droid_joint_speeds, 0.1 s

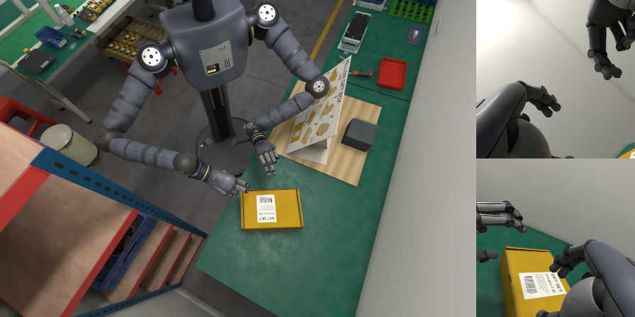R joints 58 56 -67 109 68 -31 23, 561 -120 993, 14 42 -90, 79 49 36, 52, tips 15 13 125, 24 81 125, 6 80 125, -10 40 66, -22 39 60. L joints 66 21 -114 104 -48 -95 106, 564 11 982, 93 -2 -36, -35 13 -93, 63, tips 15 -8 124, 24 -86 125, 6 -86 125, -10 -40 66, -21 -39 59. Torso joints 726. Base. Camera 816 -185 1815, -39 12 -91, 41 91 -6

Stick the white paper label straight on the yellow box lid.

done
